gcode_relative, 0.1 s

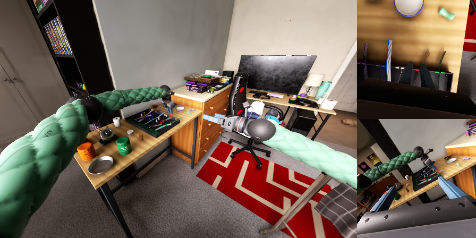R 652 -240 1064, 76 64 -7, 60 -74 -29, 110. L 1066 -55 902, 29 -19 -94, -78 -62 -11, 21. Camera 153 -15 1338, 87 -10 -48, -12 -99 0

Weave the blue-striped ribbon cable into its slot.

T1 G91 G1 X0.1 Y0.1 Z0.0
T2 G91 G1 X6.9 Y9.8 Z2.0 A3.7 B-5.5 C0.8 S20.7
